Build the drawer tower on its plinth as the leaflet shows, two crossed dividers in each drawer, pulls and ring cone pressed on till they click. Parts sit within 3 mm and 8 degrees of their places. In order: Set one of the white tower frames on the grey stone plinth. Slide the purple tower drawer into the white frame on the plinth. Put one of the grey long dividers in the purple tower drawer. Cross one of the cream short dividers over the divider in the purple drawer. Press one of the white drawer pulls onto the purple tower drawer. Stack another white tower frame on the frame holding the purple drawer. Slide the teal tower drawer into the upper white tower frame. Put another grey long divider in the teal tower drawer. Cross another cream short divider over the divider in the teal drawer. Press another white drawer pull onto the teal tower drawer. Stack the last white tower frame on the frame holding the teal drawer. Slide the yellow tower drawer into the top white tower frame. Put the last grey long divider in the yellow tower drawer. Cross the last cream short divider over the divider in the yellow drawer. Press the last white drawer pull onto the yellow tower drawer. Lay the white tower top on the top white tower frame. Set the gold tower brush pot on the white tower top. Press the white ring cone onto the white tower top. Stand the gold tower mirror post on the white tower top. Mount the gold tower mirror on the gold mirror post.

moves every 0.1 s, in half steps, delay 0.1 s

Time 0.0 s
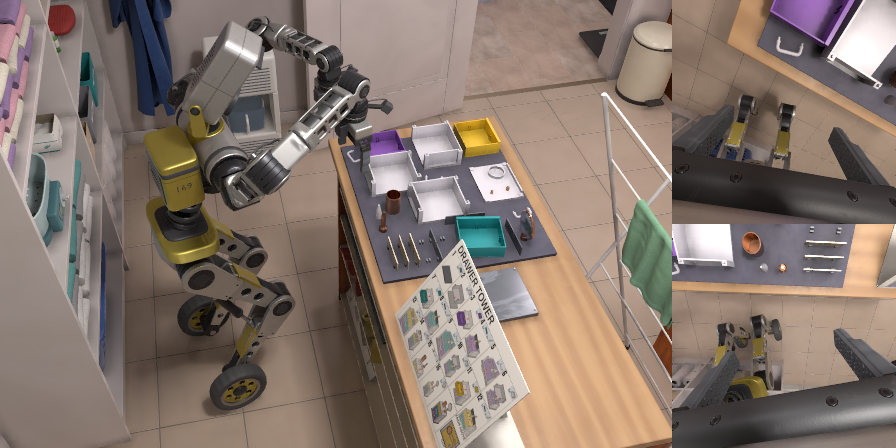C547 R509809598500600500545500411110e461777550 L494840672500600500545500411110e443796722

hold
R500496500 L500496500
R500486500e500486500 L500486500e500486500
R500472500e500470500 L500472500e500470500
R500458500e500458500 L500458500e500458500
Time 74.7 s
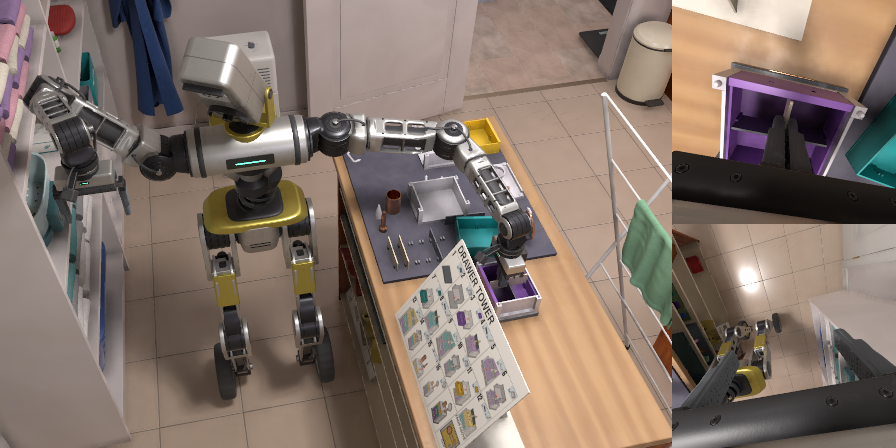C547 R374776515500600500402500480110e341744574 L605871546501600500479501598002e572803608

hold
hold
hold
hold
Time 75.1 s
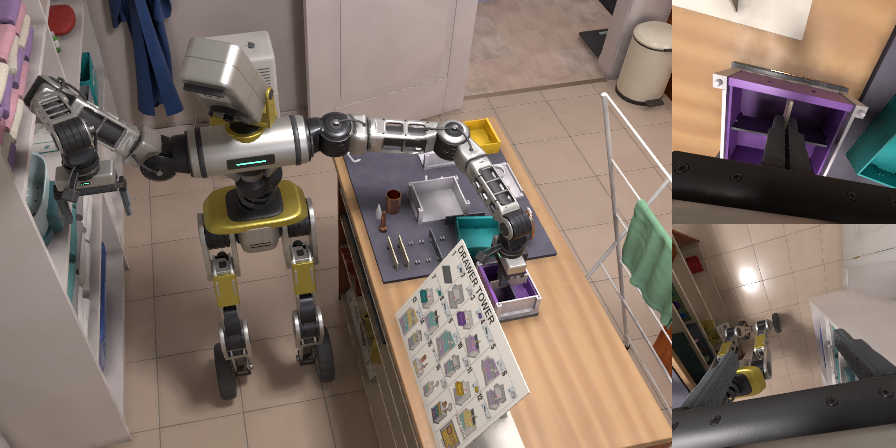C547 R374776515500600500402500480110e341744574 L606871545500600500479500598002e572803608

hold
L498498502500500502500
L498494502
L500494500
hold
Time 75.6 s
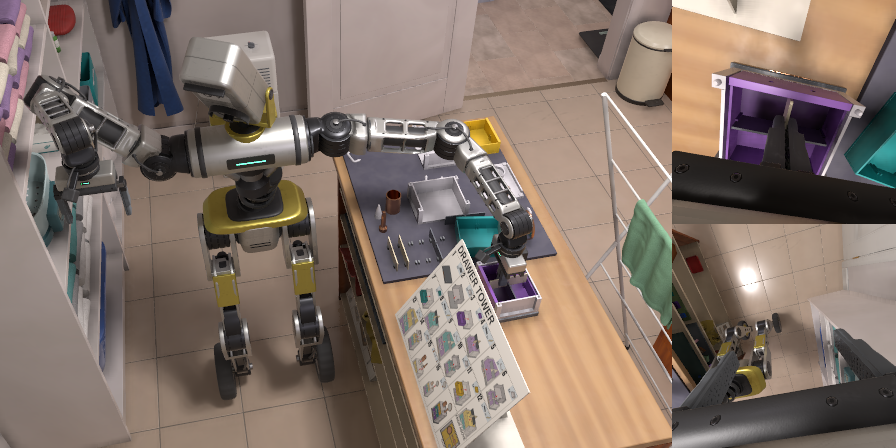C547 R374776515500600500402500480110e341744574 L605871546500600500479500598002e572803609

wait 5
L500500498
hold
hold
hold
hold
L500504502500498502500
L500508502
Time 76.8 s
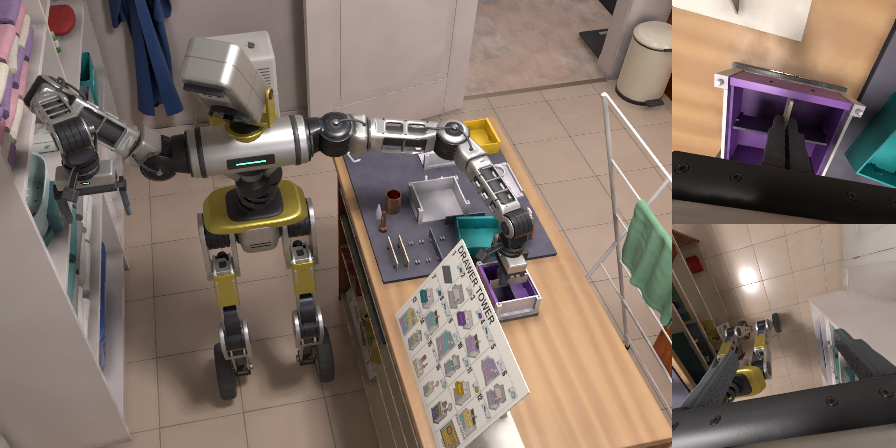C547 R374776515500600500402500480110e341744574 L606871545500600500479500598002e572803608

L500510502500498502500
L500510500
L500512500
L500512500
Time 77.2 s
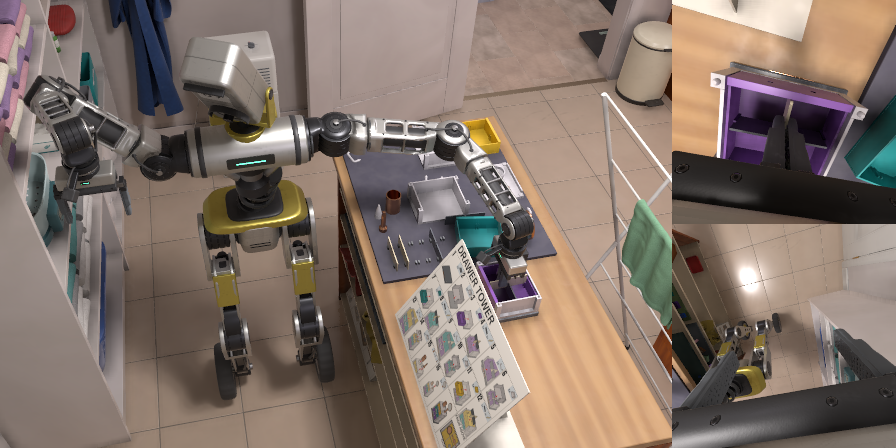C547 R374776515500600500402500480110e341744574 L606872546498600499477500597002e572803608

L500512500
L500512500
L500512500
L500508500
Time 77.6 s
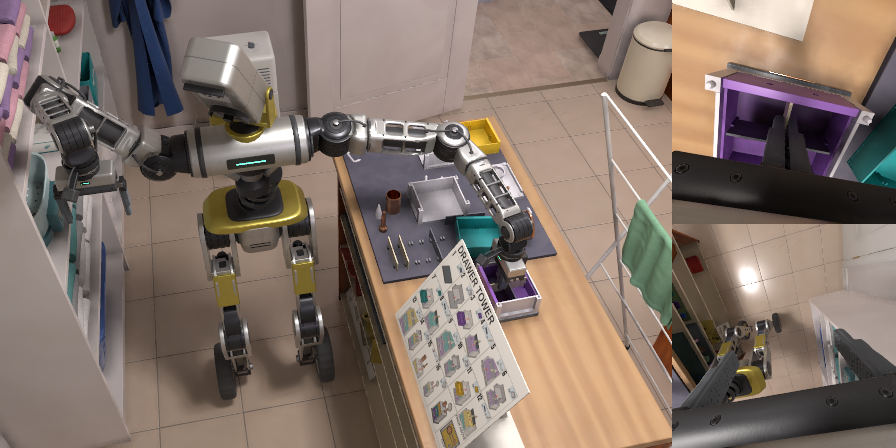C547 R374776515500600500402500480110e341744574 L606875546498600500477500597002e572804607

hold
hold
L500504500502500500511
hold
hold
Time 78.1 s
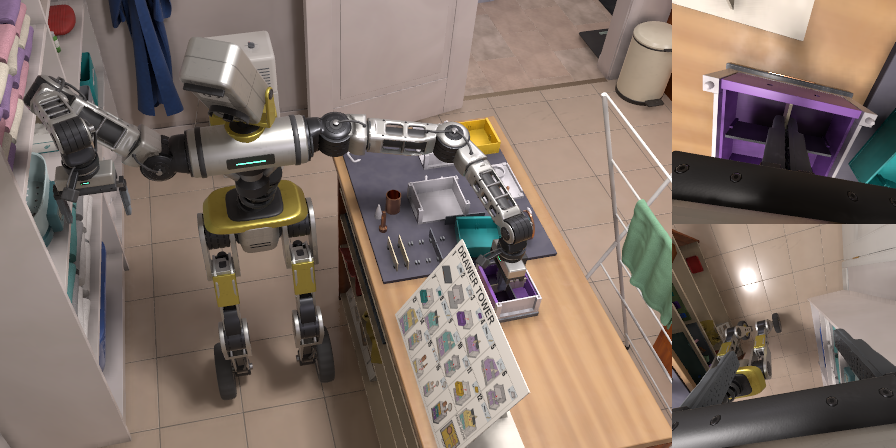C547 R374776515500600500402500480110e341744574 L606876546498600500477500597012e572804607

L502500502
hold
hold
L500500500
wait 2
L500478500
L500454500
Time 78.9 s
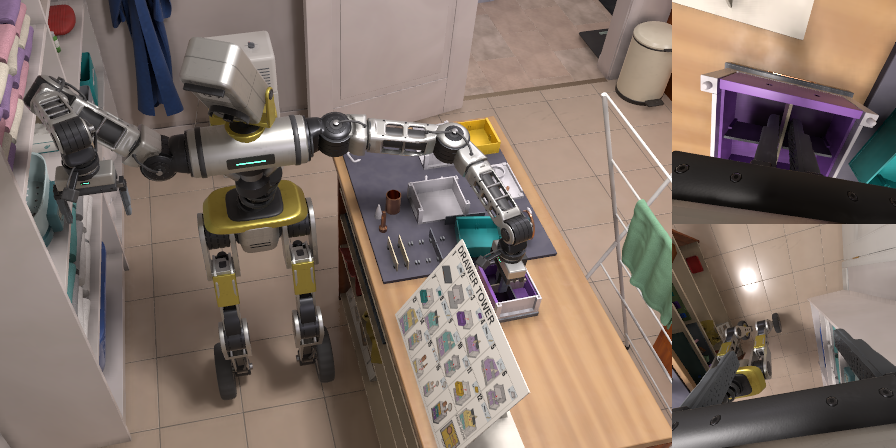C547 R374776515500600500402500480110e341744574 L606876546498600500477499597013e572804607

L500430500
L500418504500498500540
L508418518500488500540
L516432540500474502540
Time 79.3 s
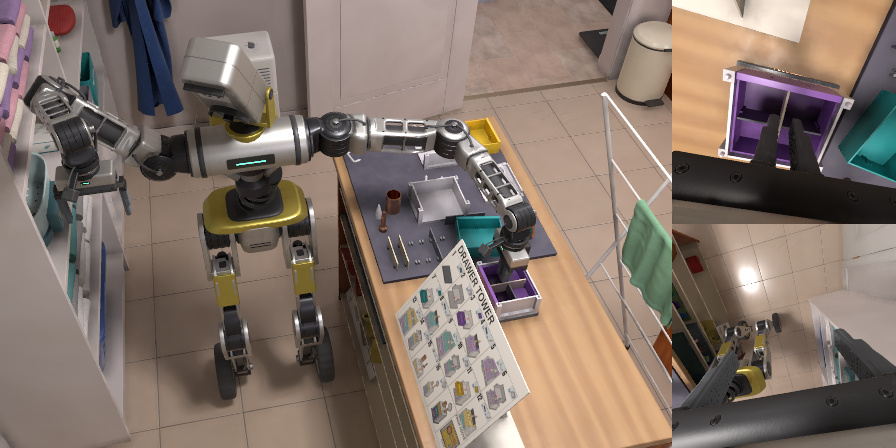C547 R374776515500600500402500480110e341744574 L606863546498600500477500597027e572802609

L526460568498454502515
L534482592498440504500
L538492604498432504500
L540494606498430504500
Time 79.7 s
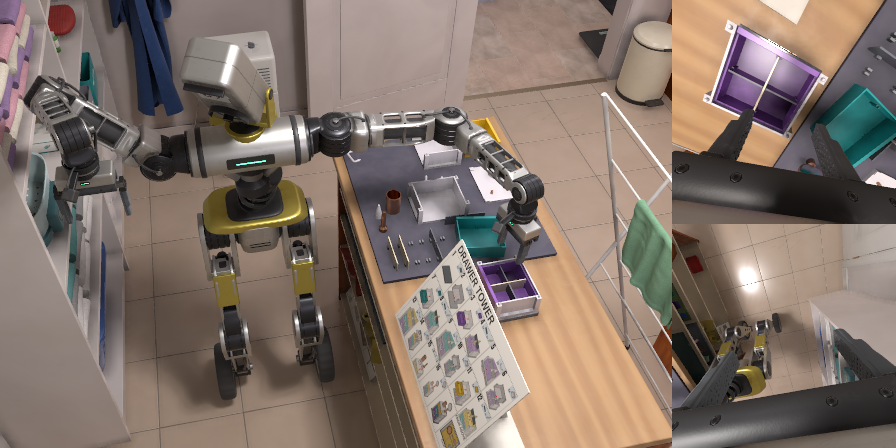C547 R374776515500600500402500480110e341744574 L611853559497600498449500586068e572799620

L540494604498430502500
L542494604498430502500e482496558
L542494606496430502500
L542494606496430502500
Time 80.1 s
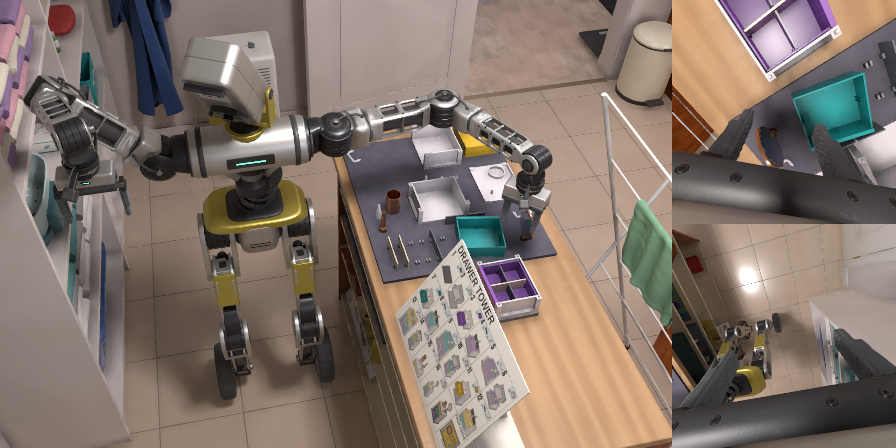C547 R374776515500600500402500480110e341744574 L620851582497600495413500549068e568796633

L542494606498430500500
L540496604498430500500
L540506600498434500500
L536520590498442500500
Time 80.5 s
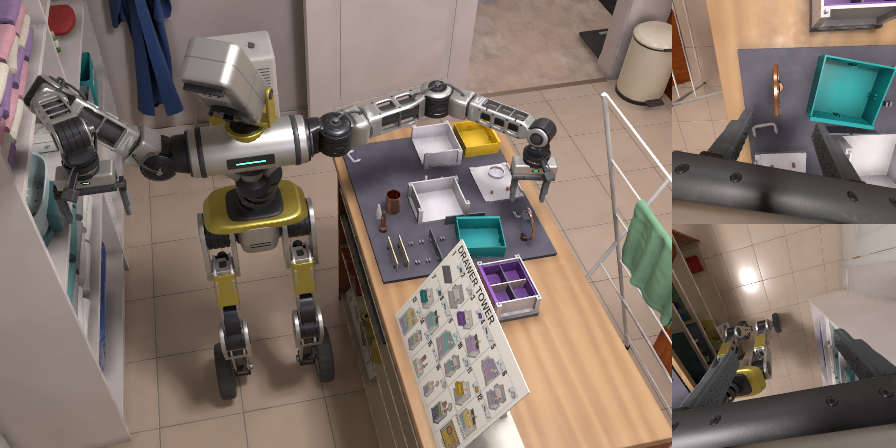C547 R374776515500600500402500480110e341744574 L629850604500600491400500499068e565795642

L526542562498458498500
L516562536498476498500
L508574516500490498500
L502574504
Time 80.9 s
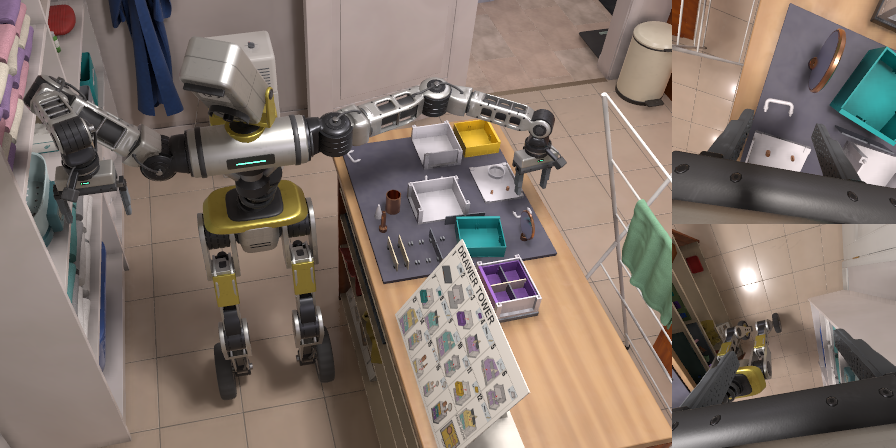C547 R374776515500600500402500480110e341744574 L635859618503599490406500467068e564796643

L500562498500500500500
L500546500
L500524500
L500508500
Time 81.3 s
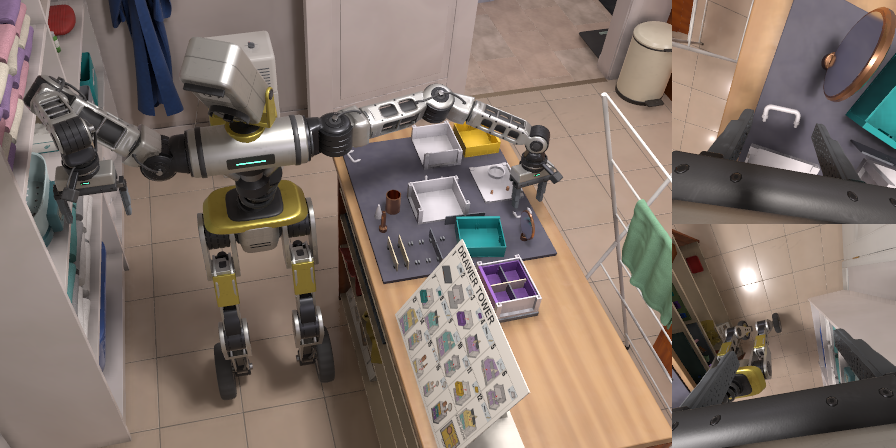C547 R374776515500600500402500480110e341744574 L635872619504599490406500465068e565799641

hold
hold
L500514500
L500528500
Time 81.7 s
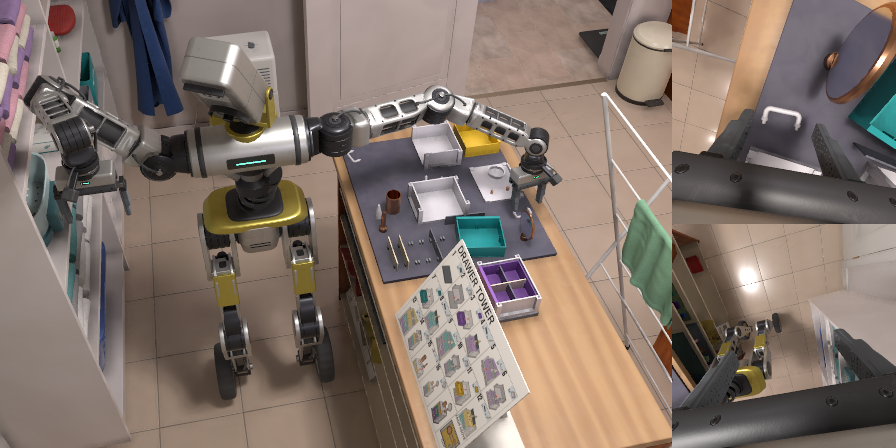C547 R374776515500600500402500480110e341744574 L635873619504599490406500465068e565800641

L500538500
L500540500502502500500
L500534500
L500522500500500500500
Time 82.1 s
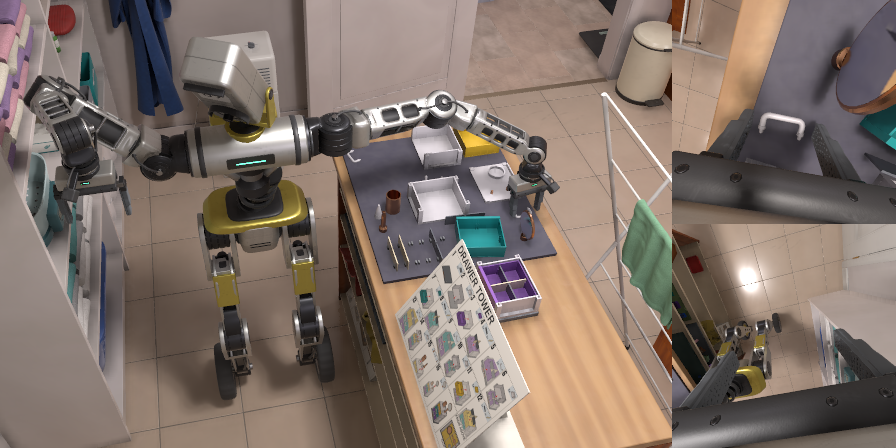C547 R374776515500600500402500480110e341744574 L635881619503600491406500466068e566802638

L500512500
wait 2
L500500500500500500460
L500500500500500500460
L500500500500500500460
hold
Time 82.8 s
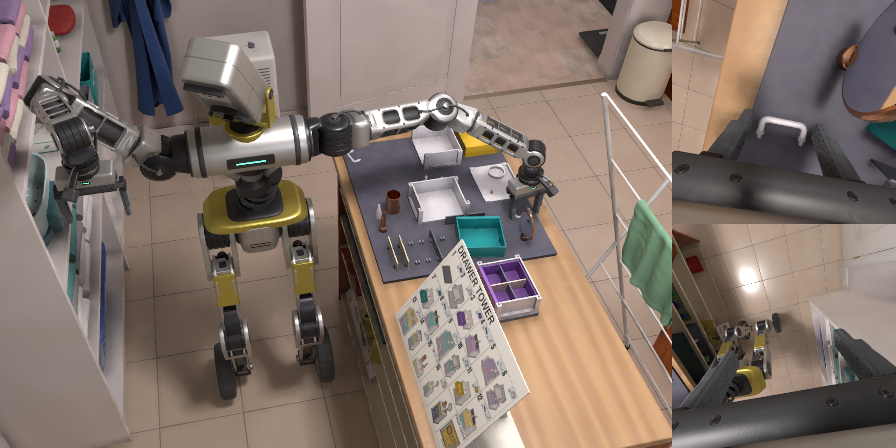C547 R374776515500600500402500480110e341744574 L635884619504599490406500466068e567803636

hold
L500500500500500500460
L500500500500500500490
L500500500500500500490
L500500500500500500490
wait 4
L500480500
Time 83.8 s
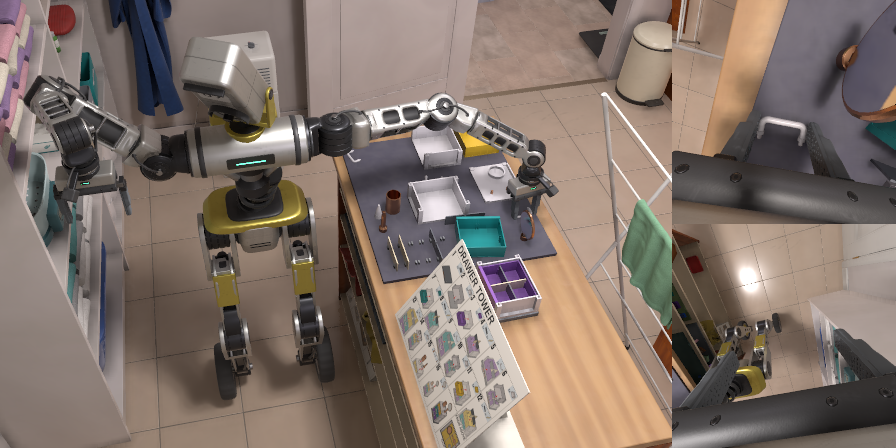C547 R374776515500600500402500480110e341744574 L635884619504599490406500466053e567803636

L500456500
L498428502
L498406500
L498394496500502500500
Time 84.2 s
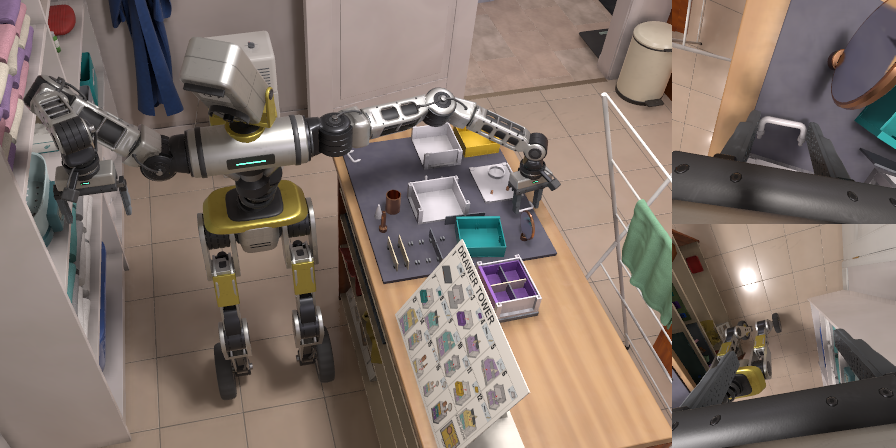C547 R374776515500600500402500480110e341744574 L635875619504599490406500466053e566800640

L492396486500508500500
L480412464500522500500
L466434440498538502500
L454468420498550502500
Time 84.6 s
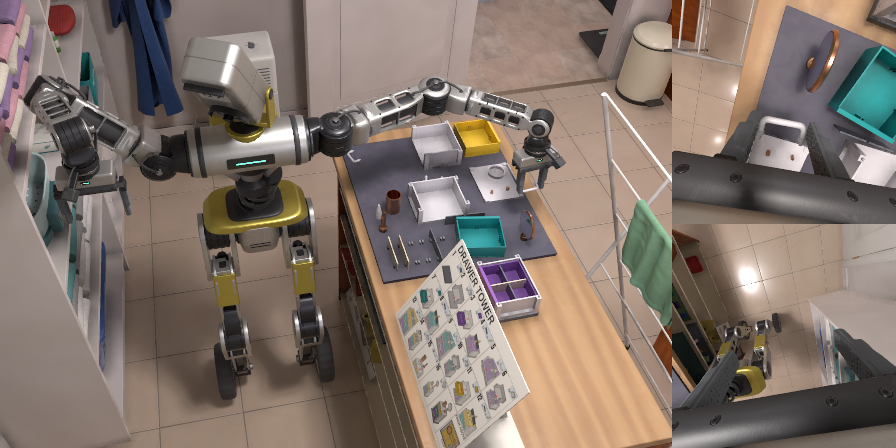C547 R374776515500600500402500480110e341744574 L633854615504599490404501473053e563795645

L446496406498556500500
L442510402496560500500
L442514402496560502500
L444518404496560502500
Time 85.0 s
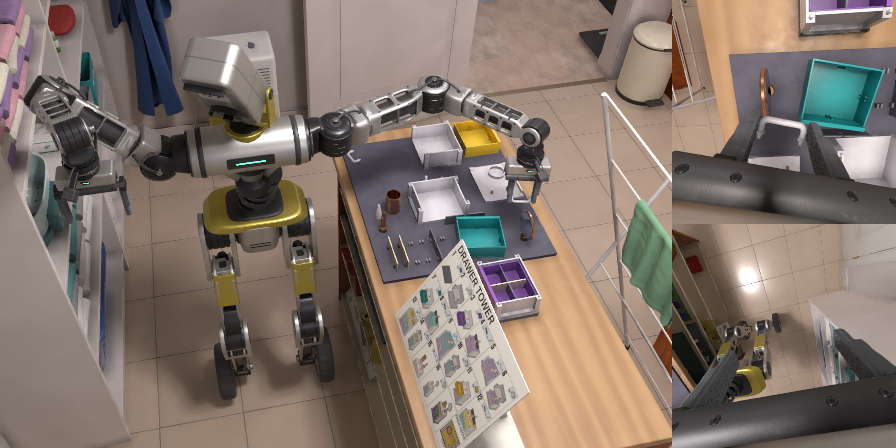C547 R374776515500600500402500480110e341744574 L622850597499599488401501512053e563794645

L444518404498560502500
L444518406498560502500
L444516406498558502500
L444516406498558502500
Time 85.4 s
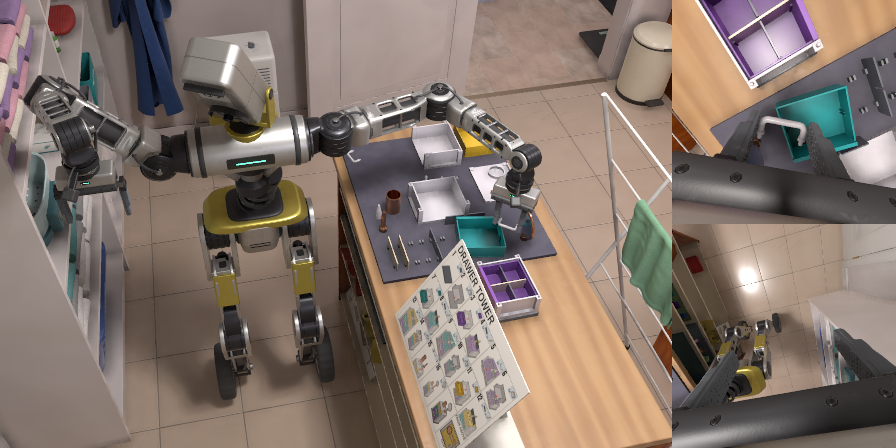C547 R374776515500600500402500480110e341744574 L610854577493599489416500554053e567795637

L442516406498560504500
L444516406498560504500
L446518408498558502500
L450526418498552502500
